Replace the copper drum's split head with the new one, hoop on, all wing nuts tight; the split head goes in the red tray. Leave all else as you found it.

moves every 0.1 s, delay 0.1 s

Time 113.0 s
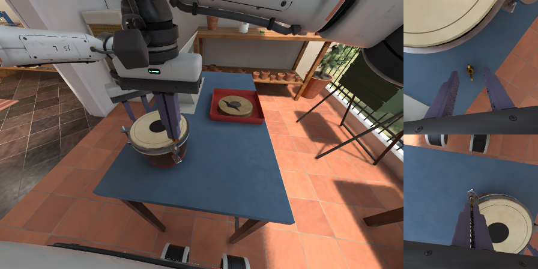C546 R486559306500600500401500514003e557503286 L443590353500600500417500445045e400510293 E508546

R499502494 L501509501500494501500
R499502493 L501512500500495501500
R499502494 L501511500500498500460
R499503496 L499506500500500500460
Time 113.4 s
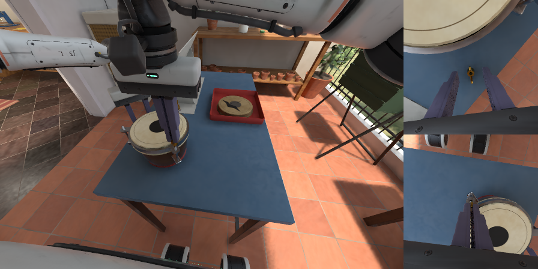C546 R485560304500600500401500514003e558503286 L443594353500600500420499440045e401511294 E508546

R500504498 L499502501500500500460
R501504500
R500503500 L501500500500500500460
R500503500 L500500500501500500480
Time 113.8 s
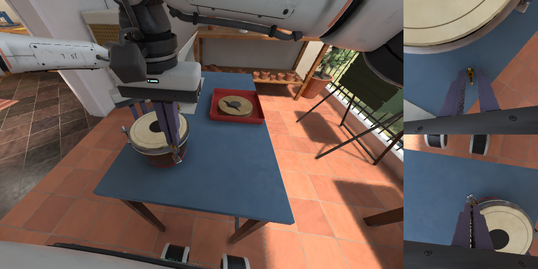C546 R485561303500600500401500514003e558503287 L443595353500600500420499440004e401512294 E508546

R500503500 L500500500
R500502500 L500500500500500500500
hold
hold
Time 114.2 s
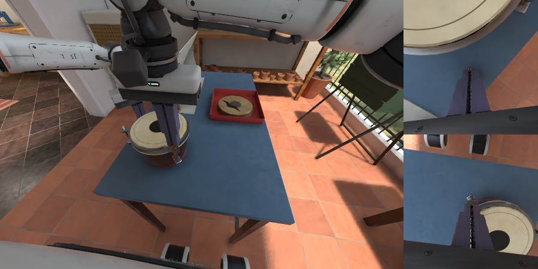C546 R485562303500600500401500514003e558504287 L443595353500600500420500440003e400512294 E508546

hold
R500502500
R500504500
R500504500
R500504500500504500500
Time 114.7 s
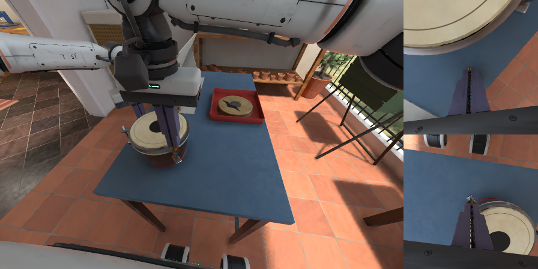C546 R485563303500600500401500514003e558504287 L443595353500600500420500440003e401512294 E508546

R500502500500522500500
R500501500500541500500
R500501500500550500500e499487494
R500501500500552500500
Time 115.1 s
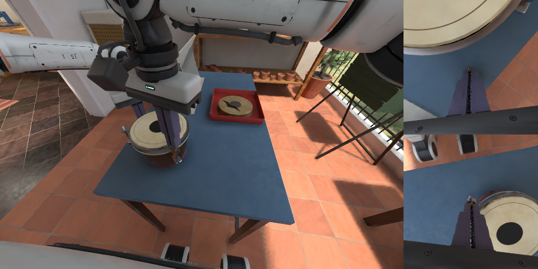C546 R485564303500600500415500553003e558503287 L443595353500600500420500440003e401512294 E508546

R500501500500552500500
R500501500500552500500
R500501500500552500500
R500501500500548500540
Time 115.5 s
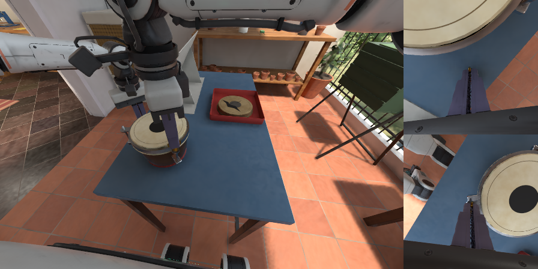C546 R485564303500600500487500599003e558496283 L443595353500600500420500440003e401512294 E508546

R500501500500530500540
R500501500500511500540
R500501500500502500540
hold
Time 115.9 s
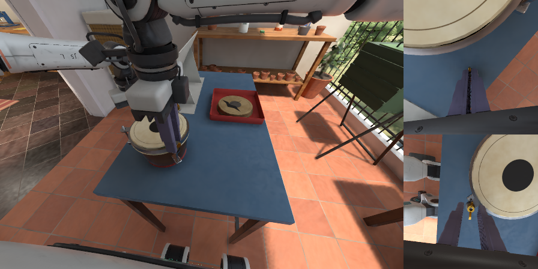C546 R485564303500600500514500599037e557495282 L443595353499600500420500440003e401512294 E508546

hold
R502499499
R507499494
R512499489e513492496
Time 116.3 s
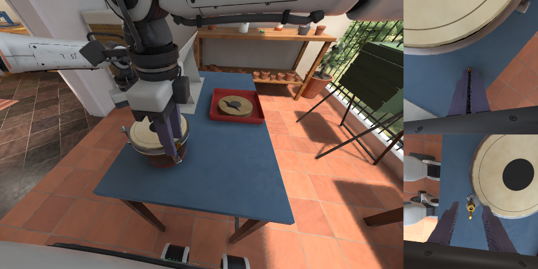C546 R486564303500600500514500599044e558495282 L443595353500600500420500440003e401512294 E508546

R513500487
R510500486
R504500484
R499500483
